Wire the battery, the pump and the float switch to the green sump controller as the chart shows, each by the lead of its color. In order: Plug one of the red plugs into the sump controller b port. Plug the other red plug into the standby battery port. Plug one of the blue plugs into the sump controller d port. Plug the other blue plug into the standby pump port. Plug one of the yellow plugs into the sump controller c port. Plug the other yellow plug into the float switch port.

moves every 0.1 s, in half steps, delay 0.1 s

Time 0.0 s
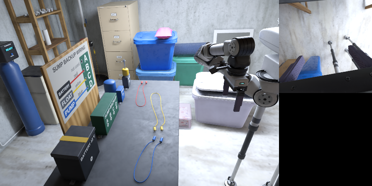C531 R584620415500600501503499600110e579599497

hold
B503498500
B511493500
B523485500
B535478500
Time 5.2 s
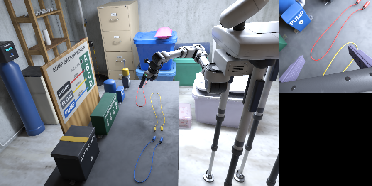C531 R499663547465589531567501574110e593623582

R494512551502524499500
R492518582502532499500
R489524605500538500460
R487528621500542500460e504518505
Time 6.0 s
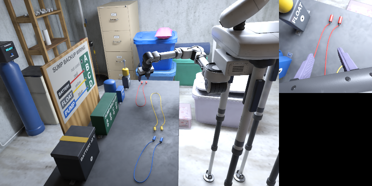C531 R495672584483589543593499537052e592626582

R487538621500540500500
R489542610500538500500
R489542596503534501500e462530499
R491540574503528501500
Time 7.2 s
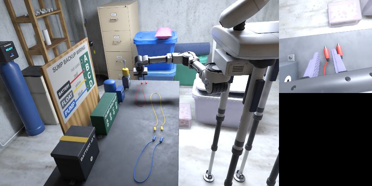C531 R490688617503588547600500494030e579635582

R500508500
R501516502
R499526503500502500500
R499532503
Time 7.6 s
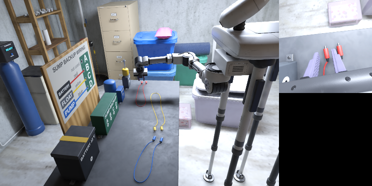C531 R490690617503588547600500494030e579636582

R500532500
R500528500
R499518498
R499512498
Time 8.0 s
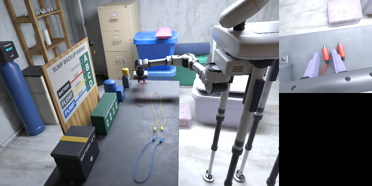C531 R490696618503588547600500493030e578639582

R500506500
hold
R500502500500500500470
hold
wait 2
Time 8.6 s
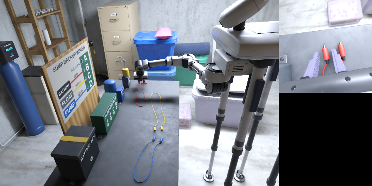C531 R490696617503588547600500493030e578639582

hold
hold
hold
hold
R499492498
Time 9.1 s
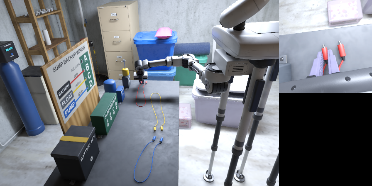C531 R490696617503588547600500493013e578639582

R499478492
R494456472
R490444446500498500500
R483442411500492500500
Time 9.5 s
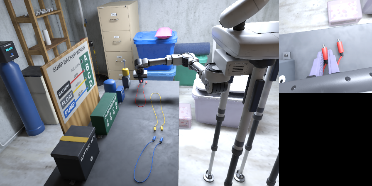C531 R490691614503588547600500493013e578637582

R479454385500484500500e492482497
R475466371500474500500
R473476368497468499500
R475482367497464499500
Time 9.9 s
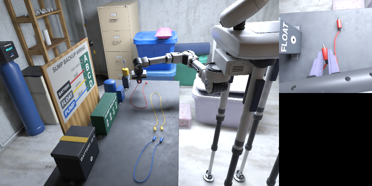C531 R486683591497588547600500506013e577632581

R475486367500462500500
R474490370500460500500e470498491
R472494370500460500500
R472498370497458499500
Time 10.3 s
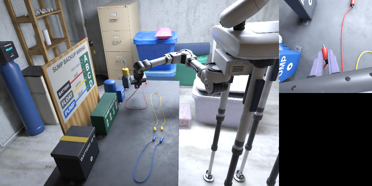C531 R481680565485588545595500532013e572630579

R472498370500456500500
R472500370500454500500
R472502370500454500500e444504476
R470504371497454499500e440508472
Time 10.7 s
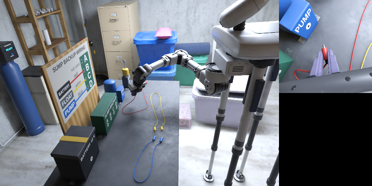C531 R476680539472588538581499559013e563629576

R469504372498454501500e438508468
R467504373500454500500e437506466
R465506374500454500500
R462510377500454500500
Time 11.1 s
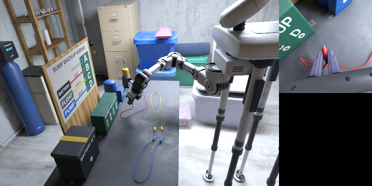C531 R470681513462588527558499582013e550630569

R460512382498454501500
R461512395498458501500
R462514412498464501500e455516461
R461516434500472500500e461518465
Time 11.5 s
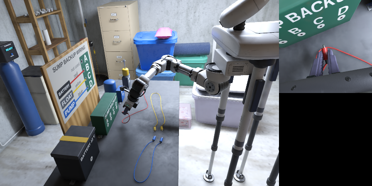C531 R463683491456589515531500595013e538631560

R462516453500478500500
R469512474
R478510490499494503500
hold
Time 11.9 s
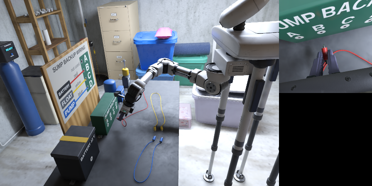C531 R456686482455589509519500598013e531634554

R496502500
hold
R500500500
hold
R496500502
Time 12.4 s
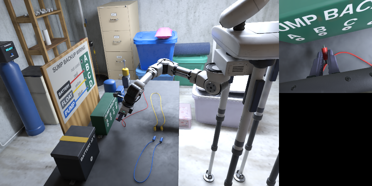C531 R455686482454588508518500598013e531634554

R489500505
R483500507502500499500
R479498507
R480498504
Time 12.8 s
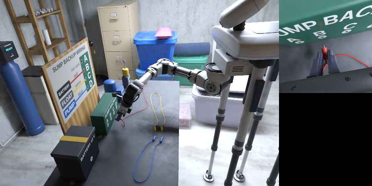C531 R453686483454588509518500598013e531634553

R480500504
R484500503
R486500502
R486500502
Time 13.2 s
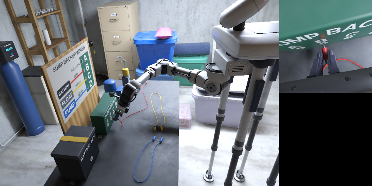C531 R449686484454588509518500598013e530634552

R486500504
R484500503
R479500502
R477500503
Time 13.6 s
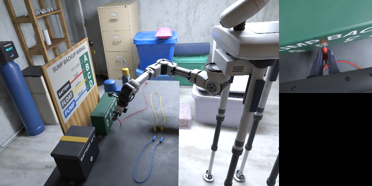C531 R447686484455589509518499598013e529634551

R476502504
R479502502
hold
R487500501
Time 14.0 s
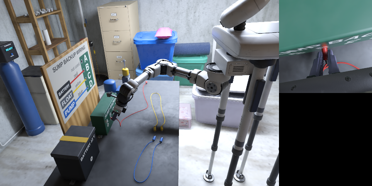C531 R446686484456589509518499598013e528634550

R497500499
R501500497
hold
R501500497
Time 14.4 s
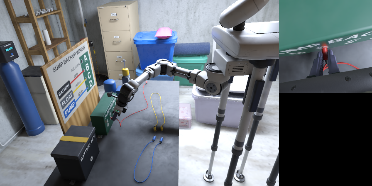C531 R446686484454588509518499598013e529634551

hold
hold
R501500497500500500512
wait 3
R502500499
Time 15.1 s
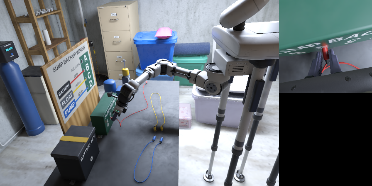C531 R446686484454588509518499598024e529634551

hold
R503494501499500498506
R507484501
R517466514e517492519
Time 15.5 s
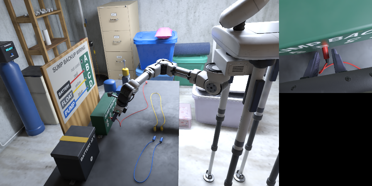C531 R447685484455589509518500598031e529634551

R530452535
R544446566500504500500
R554452594500512500500
R559464616500522500500
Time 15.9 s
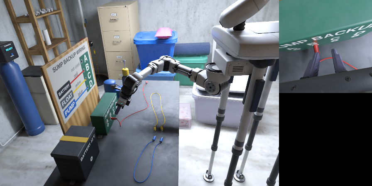C531 R453676493455589509520500598031e534631557

R559478627500528500500
R556486630500534500500e588496558
R555494631500538500500e588500551
R552498630500540500500e581500541
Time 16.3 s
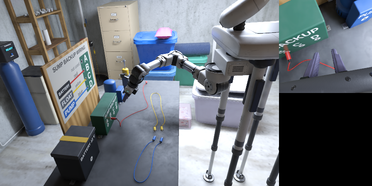C531 R465672518457588518539500592031e552627570

R549502629500542500500e579500536
R549504629499542498500e574502529
R549508627499544498500e569502524
R549510627502544499500e565502520
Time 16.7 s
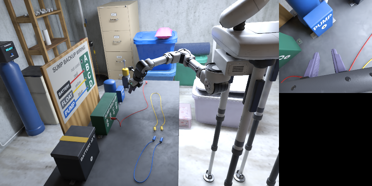C531 R474672544464589529563500577031e568628578

R548512625502546499500e559502516
R548512625502546499500e553502512
R548514625500546500500e548506510
R545516624500546500500e538508507
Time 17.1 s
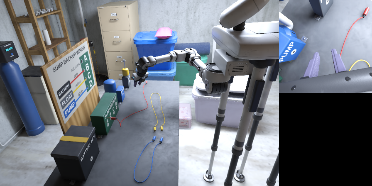C531 R484675569475589539584500554031e580629581

R545518624500546500500e531512506
R544520621500546500500
R545524618500546500500
R539524610502542499500
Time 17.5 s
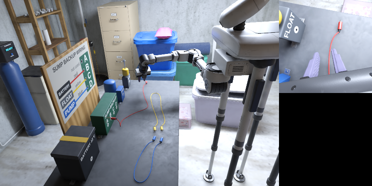C531 R492678594489589545597500524031e588631583

R536526598502538499500
R530526579500532500500
R523528562500524500500
R514526542502516499500
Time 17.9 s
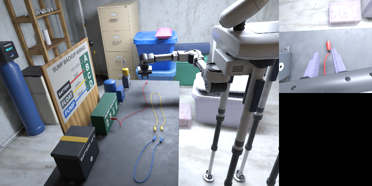C531 R499683612500589546600500499031e589633583

R508522523502510499500
R504514509
hold
hold
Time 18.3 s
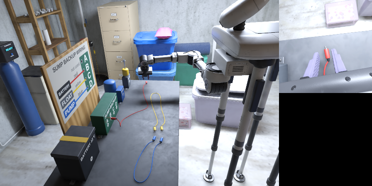C531 R500687617504588547600500493031e588635583

R500500500
hold
R500502500
R500508500
R499516498
R499526498
R499534498e503526501
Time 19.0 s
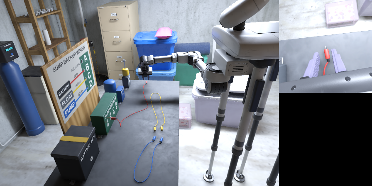C531 R500689617504588547600500493031e588635583

R500536500e500526504
R500530500
R500520500
R500512500
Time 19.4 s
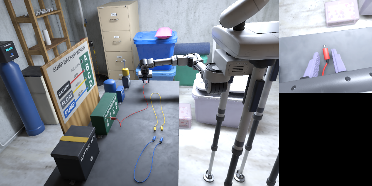C531 R500695617504588547600499493031e588639583

hold
R500502500
R500502500500500500470
hold
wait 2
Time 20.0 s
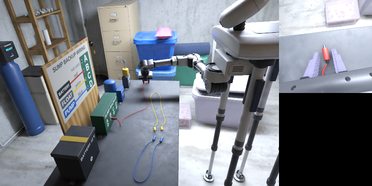C531 R500697617503588547600500493031e588640583

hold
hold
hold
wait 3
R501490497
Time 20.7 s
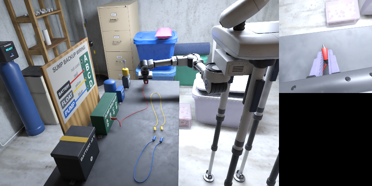C531 R500697617503588547600500493013e588640583

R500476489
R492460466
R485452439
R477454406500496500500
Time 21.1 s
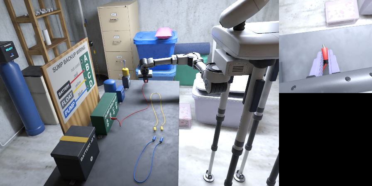C531 R499691612503588547600500493014e588638583

R471458382500494500500
R467468368500488500500e465486494
R465474365500484500500e454474489
R467484364498480501500e452462486
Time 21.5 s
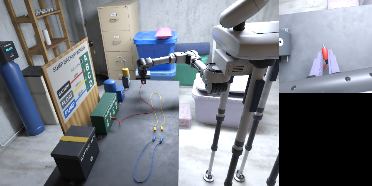C531 R494684589500588547600500499013e583633582

R467486364497478499500
R467488364497476499500e442456477
R465490363500474500500e435454471
R467492364500474500500
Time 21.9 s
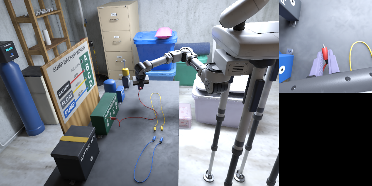C531 R488681562494588546599499514013e572626579

R467494364500474500500
R465494365498474501500
R465496363498472501500
R467498364500470500500e418502453
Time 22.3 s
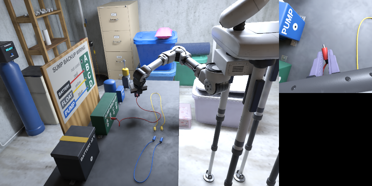C531 R481680535485588545595500532013e558621572

R465498365500470500500e414506443
R465500365500470500500
R465500365500470500500
R465500365500470500500
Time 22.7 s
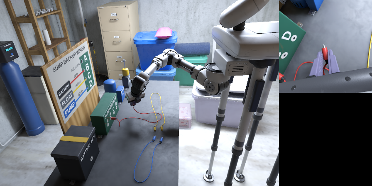C531 R475679507476588541586499551013e541621560

R464500365498470501500
R463500364498468501500e431510416
R463502364500468500500
R463504364500468500500
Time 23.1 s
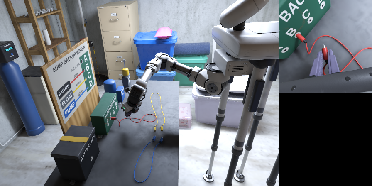C531 R468679480468588535573499568013e526621544

R462504366498468501500
R462504366498468501500
R460504367498468501500
R459506365500466500500e465520400
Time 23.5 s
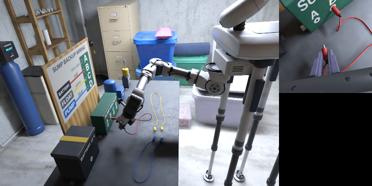C531 R461680453462588527557499582013e516622525

R455506367500466500500
R454508369501466502500
R452510375499468503500
R454512389499470503500
